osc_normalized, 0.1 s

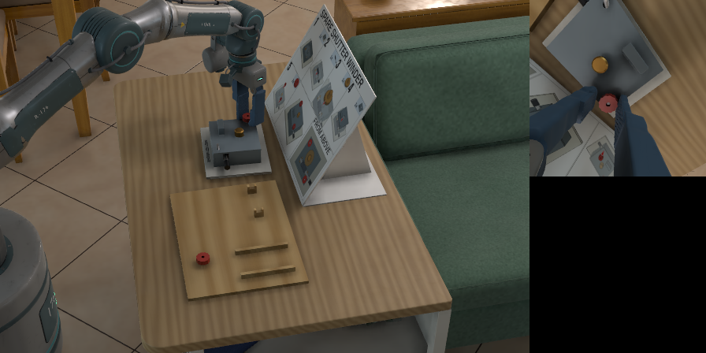R 610 479 65, -1 -1 -100, -55 83 0, 34. Base. Camera 442 -1268 1239, 10 78 -61, 99 -13 -2

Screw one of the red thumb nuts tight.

[-0.011, -0.015, 0.000, 0.001, -0.001, 0.319, 0.25, 0.000, 0.000, 0.000]
